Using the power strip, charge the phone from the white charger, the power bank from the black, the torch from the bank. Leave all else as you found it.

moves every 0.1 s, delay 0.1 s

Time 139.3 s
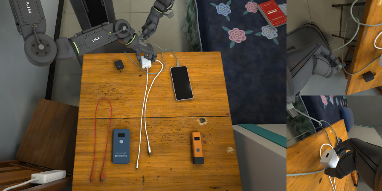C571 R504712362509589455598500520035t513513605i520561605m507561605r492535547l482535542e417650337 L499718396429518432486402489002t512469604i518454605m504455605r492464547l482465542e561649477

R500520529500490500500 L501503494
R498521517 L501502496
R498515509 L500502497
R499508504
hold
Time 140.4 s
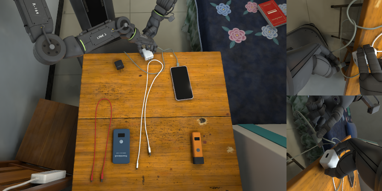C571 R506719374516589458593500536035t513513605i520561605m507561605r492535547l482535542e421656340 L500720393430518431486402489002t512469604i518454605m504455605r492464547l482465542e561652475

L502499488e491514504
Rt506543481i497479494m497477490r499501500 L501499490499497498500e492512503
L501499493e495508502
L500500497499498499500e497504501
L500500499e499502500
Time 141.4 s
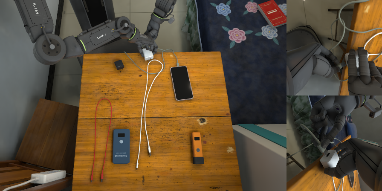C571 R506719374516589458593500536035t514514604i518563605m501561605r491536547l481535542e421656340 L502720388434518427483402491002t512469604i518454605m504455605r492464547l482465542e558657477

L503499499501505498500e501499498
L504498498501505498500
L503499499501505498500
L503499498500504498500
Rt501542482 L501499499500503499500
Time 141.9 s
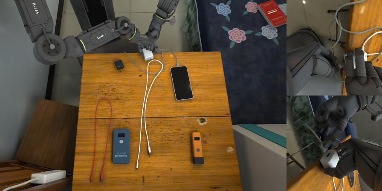C571 R506719374516589458593500536035t514514604i518563605m501561605r491536547l481535542e421656340 L503720387430521432480402491002t512469604i518454605m504455605r492464547l482465542e558656476

hold
hold
hold
hold
Rt501542482i500477493m503477489 L500500500
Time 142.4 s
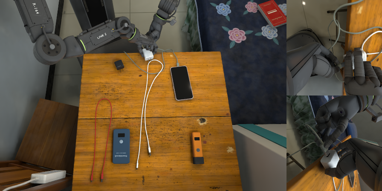C571 R506719374516589458593500535035t513514604i518562605m501561605r491536547l481535542e421656340 L503720387429521433480403491002t512469604i518454605m504455605r492464547l482465542e559656475

L500500499
L500500498
L500499498
L500499497
Ri498480493 L500499497
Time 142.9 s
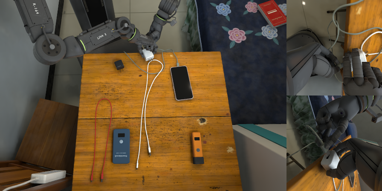C571 R506719374516589458594500535035t508513604i520561605m503562605r491536547l481535542e421656340 L504720386429521433480402491002t512469604i518454605m504455605r492464547l482465542e559656474

L500500497
Rt508543483i498480494 L500500497
Lt506466481i498518492m499517490
L500499498t507463477i497520490m499519488
L500499498t508460473i497522488m499521487
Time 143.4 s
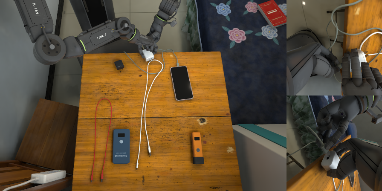C571 R506719374516589457594500535035t507513604i519560605m503562605r491536547l481535542e421656340 L504720385428521433480403491002t511469604i518454605m505454605r492464547l482465542e559656474

Rt510543483m501476489
Lt509460473m498521486
Li496521488
hold
hold
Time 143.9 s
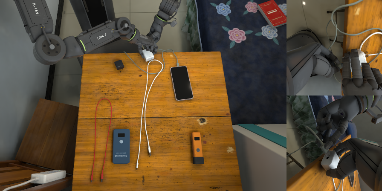C571 R506719374516589457594500535035t508513604i519561605m504561605r491536547l481535542e421656340 L504720385428521433480403491001t511468604i519455605m505455605r492464547l482465542e559656474

Rt509544482 L499499499
L499499501
L498499502
L497499503
L497499503
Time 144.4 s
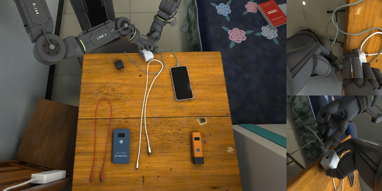C571 R506719374516589457594500535035t510513604i519561605m504561605r491536547l481535542e421656340 L504720386429521433480403491001t512468604i519455605m505455605r492464547l482465542e559656474

L497499503
L498499503t507465479i497518491m499518489
Lt506470484i497515493m499516491
hold
Lm499515491
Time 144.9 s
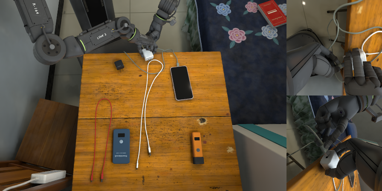C571 R506719374516589458593500535035t511513604i519561605m504561605r491536547l481535542e421656340 L503720387429521433480403491002t512469604i519454605m505455605r492464547l482465542e559656475

hold
hold
Rt507544481i498479493
hold
L498499500502499502500
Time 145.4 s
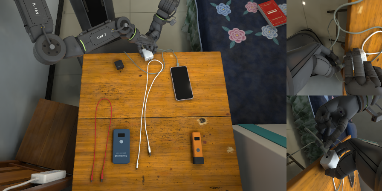C571 R506719374516589458593500535035t512513604i519561605m504561605r491536547l481535542e421656340 L503720387429521433480403491002t513469604i522455605m506454605r492464547l482465542e559656475

L497499500504499505500
L496499500506498507500
L497500500506498508500t506469483i494515492
L497500501505498506500
hold
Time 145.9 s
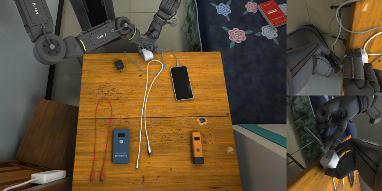C571 R506719374516589458593500536035t512513604i519561605m504561605r491536547l481535542e421656340 L502720387428520433486402485002t513469604i522455605m506455605r492464547l482465542e559656474

hold
L499499500t503469483m498516491
hold
hold
hold
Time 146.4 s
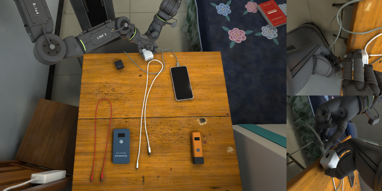C571 R506719374516589458593500536035t512513604i519561605m504561605r491536547l481535542e421656340 L502720387429520433489402483001t515469604i519454605m504457604r492464547l482465542e559656473

L498500501498501502500
L498501501497502503500
L498502501496503504500
L498501501496502504500
L499501501496502503500
